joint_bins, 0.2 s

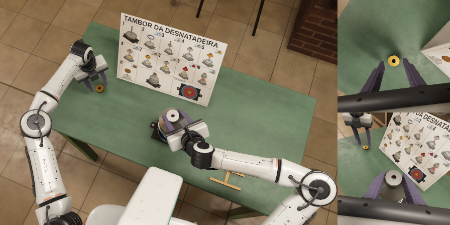R joints 116 33 -102 125 -119 55 72, 484 19 202, 62 45 -65, 59 -81 0, 49. L joints 101 35 -116 49 -70 82 52, 608 368 49, 0 0 -100, 67 -75 0, 54. Torso joints 329. Camera 118 -45 1210, 35 7 -93, 21 -98 0

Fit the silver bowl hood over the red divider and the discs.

127 128 128 129 127 128 129 77 128 128 128 128 128 128 128 107 128
